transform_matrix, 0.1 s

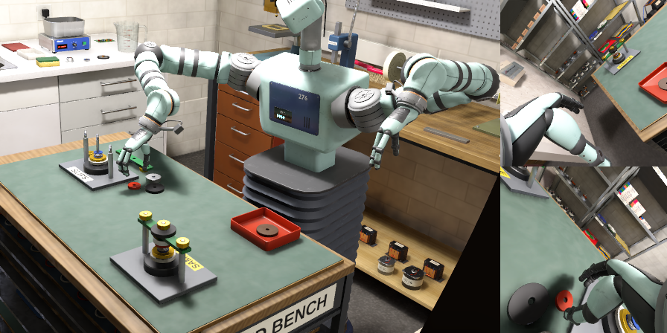R 542 -207 67, 1 0 -100, 99 -13 1, 47, tips 13 9 105, 20 69 105, 6 69 105. L 397 460 281, 0 0 -100, -100 0 0, 81, tips 13 10 103, 18 -89 104, 3 -90 105. Camera 1547 996 767, -72 -57 -40, -64 76 7
right matrix: 0.130 0.991 0.014 0.542 0.992 -0.130 -0.004 -0.207 -0.003 0.014 -1.000 0.067; gripper: 0.047; thumb: 0.013 0.009 0.105; index: 0.020 0.069 0.105; middle: 0.006 0.069 0.105
left matrix: 0.000 -1.000 -0.001 0.397 -1.000 0.000 0.001 0.460 -0.001 0.001 -1.000 0.281; gripper: 0.081; thumb: 0.013 0.010 0.103; index: 0.018 -0.089 0.104; middle: 0.003 -0.090 0.105

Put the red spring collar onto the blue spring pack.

right matrix: 0.129 0.991 0.015 0.542 0.992 -0.129 -0.003 -0.208 -0.001 0.015 -1.000 0.044; gripper: 0.048; index: 0.020 0.070 0.105
left matrix: 0.000 -1.000 -0.001 0.397 -1.000 0.000 0.002 0.460 -0.002 0.001 -1.000 0.281
